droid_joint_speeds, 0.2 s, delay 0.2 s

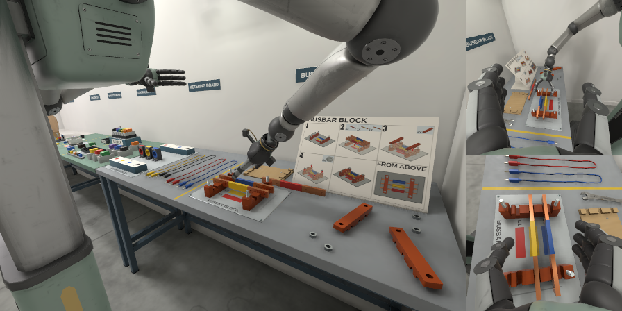R joints 47 56 -86 104 -27 2 120, 454 -102 110, 16 70 -70, 98 -6 17, 101, tips 0 -61 145, 23 57 146, 0 57 146, -23 57 146. L joints -11 51 25 127 -68 40 131, 388 192 448, 14 -98 -15, -98 -12 -14, 126, tips 0 76 145, 23 -74 147, 0 -74 147, -23 -74 147. Torso joints 893. Base. Camera -149 -531 387, 75 60 -29, 61 -79 -7

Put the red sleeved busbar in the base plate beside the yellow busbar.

[0.29, -0.06, 0.00, -0.06, -0.47, -0.18, 0.15, 0.41, 0.000, 0.025, -0.003, 0.000, -0.038, 0.001, 0.000, -0.036, 0.001, 0.000, -0.037, 0.001, -0.01, 0.00, 0.00, 0.00, 0.00, 0.00, 0.00, 0.00, 0.000, 0.000, 0.000, 0.000, 0.000, 0.000, 0.000, 0.000, 0.000, 0.000, 0.000, 0.000, 0.001, 0.000, 0.000, 0.00]
